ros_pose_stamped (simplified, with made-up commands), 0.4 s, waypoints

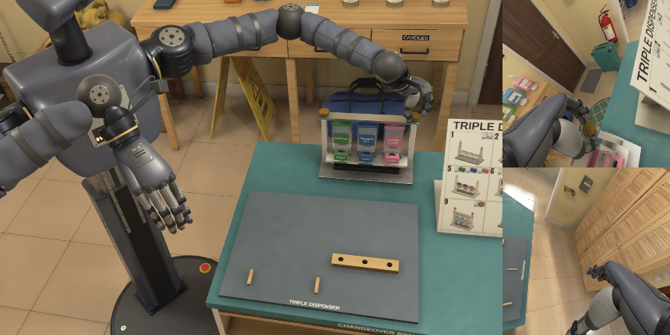R 483 -58 446, 0 0 -100, 100 0 0, 96, tips 15 -12 123, 21 106 124, 4 106 125, -13 107 122, -28 104 102. L 491 674 212, 1 0 -100, -6 -100 0, 31, tips 15 -24 125, 24 -70 125, 6 -69 125, -10 -40 66, -21 -39 60. Base. Camera 1115 -274 1123, -60 39 -70, 63 77 -12
right_pose: {position: {x: 0.4831, y: -0.0582, z: 0.4456}, orientation: {x: 0.707, y: 0.707, z: 0.000, w: 0.000}}
right_gripper: {position: 0.0960}
right_thumb: {thumb_x: 0.0149, thumb_y: -0.0120, thumb_z: 0.1231}
right_index: {index_x: 0.0211, index_y: 0.1056, index_z: 0.1242}
right_middle: {middle_x: 0.0039, middle_y: 0.1063, middle_z: 0.1253}
right_ring: {ring_x: -0.0125, ring_y: 0.1067, ring_z: 0.1216}
right_little: {little_x: -0.0282, little_y: 0.1044, little_z: 0.1022}
left_pose: {position: {x: 0.4909, y: 0.6739, z: 0.2120}, orientation: {x: 1.000, y: -0.030, z: 0.006, w: 0.001}}
left_gripper: {position: 0.0307}
left_thumb: {thumb_x: 0.0150, thumb_y: -0.0240, thumb_z: 0.1247}
left_index: {index_x: 0.0238, index_y: -0.0700, index_z: 0.1255}
left_middle: {middle_x: 0.0063, middle_y: -0.0695, middle_z: 0.1248}
left_ring: {ring_x: -0.0098, ring_y: -0.0404, ring_z: 0.0658}
left_little: {little_x: -0.0214, little_y: -0.0391, little_z: 0.0595}
base: {forward: 0.0000, left: 0.0000, turn_left: 0.000}

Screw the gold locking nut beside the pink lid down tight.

right_pose: {position: {x: 0.4837, y: -0.0585, z: 0.4450}, orientation: {x: 0.707, y: 0.707, z: 0.000, w: -0.001}}
left_pose: {position: {x: 0.4917, y: 0.6731, z: 0.2115}, orientation: {x: 0.936, y: 0.352, z: 0.000, w: -0.001}}
left_gripper: {position: 0.0303}
left_thumb: {thumb_x: 0.0152, thumb_y: -0.0243, thumb_z: 0.1243}
left_index: {index_x: 0.0239, index_y: -0.0692, index_z: 0.1255}
left_middle: {middle_x: 0.0063, middle_y: -0.0695, middle_z: 0.1247}
left_little: {little_x: -0.0211, little_y: -0.0392, little_z: 0.0591}
base: {forward: 0.0000, left: 0.0001, turn_left: 0.000}
